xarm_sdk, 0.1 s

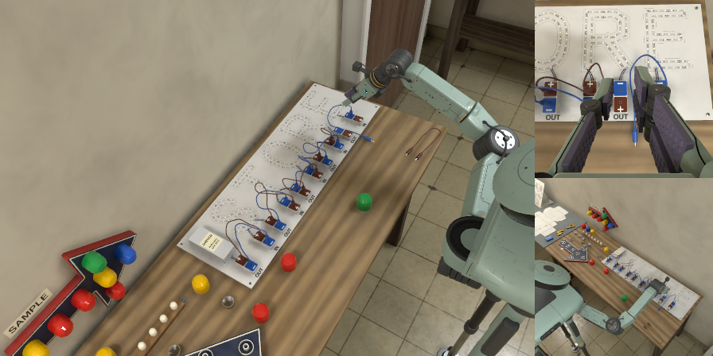R 751 -404 987, 59 0 -81, -2 -100 -1, 22. Base. Camera 250 716 2102, 39 -49 -78, -84 -54 -8
arm.set_servo_cartesian([750.6, -404.5, 986.8, -179.0, -36.0, -1.8])
arm.set_gripper_position(153)
base.move(0.0, 0.0, 0.0)

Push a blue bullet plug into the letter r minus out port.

arm.set_servo_cartesian([718.7, -416.1, 987.2, -179.6, -22.1, -0.6])
base.move(0.0, 0.1, 0.0)
